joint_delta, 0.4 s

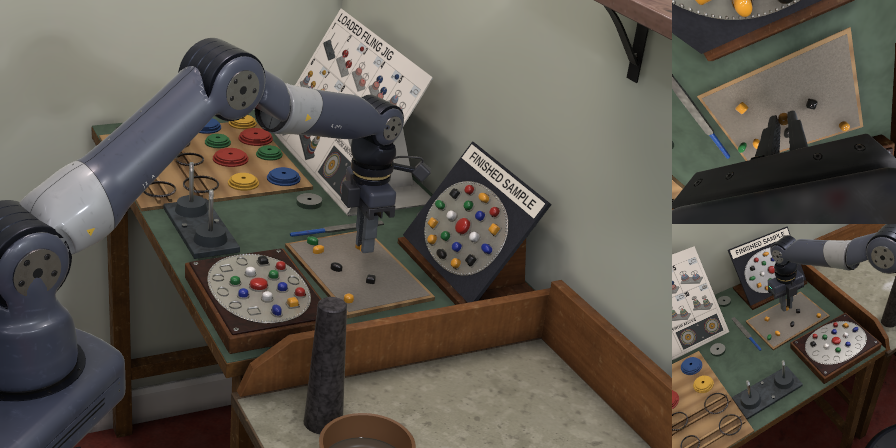R joints 25 67 41 0 72 21, 633 -271 60, 0 0 -100, -72 -69 0, 14. Torso joints 505. Camera -943 -818 972, 83 32 -47, 39 -92 7

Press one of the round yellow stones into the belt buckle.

R467348779498374580486
